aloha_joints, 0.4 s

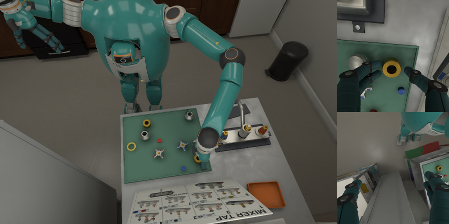R joints 120 86 -66 117 131 -110 -24, 289 -247 389, 0 0 -100, 0 100 0, 126, tips 0 -75 146, 12 74 147, -12 74 147. L joints 85 68 -92 72 -77 71 36, 531 399 39, 0 -1 -100, 96 29 0, 47, tips 0 32 146, 12 -32 147, -12 -31 147. Torso joints 486. Base. Camera 795 306 877, -50 -7 -86, -13 99 -1
[1.478, 1.194, -1.598, 1.259, -1.343, 1.232, 0.623, 0.37, 0.000, 0.032, 0.146, 0.012, -0.032, 0.147, -0.012, -0.031, 0.147, 2.095, 1.508, -1.145, 2.039, 2.295, -1.913, -0.414, 1.00, 0.000, -0.075, 0.146, 0.012, 0.074, 0.147, -0.012, 0.074, 0.147, 0.486, 0.000, 0.000, 0.000]

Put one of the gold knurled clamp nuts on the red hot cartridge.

[1.465, 1.186, -1.600, 1.253, -1.346, 1.218, 0.621, 0.36, 0.000, 0.032, 0.146, 0.012, -0.031, 0.147, -0.012, -0.031, 0.147, 2.095, 1.508, -1.145, 2.039, 2.295, -1.913, -0.414, 1.00, 0.000, -0.075, 0.146, 0.012, 0.074, 0.147, -0.012, 0.074, 0.147, 0.486, 0.000, 0.000, 0.000]
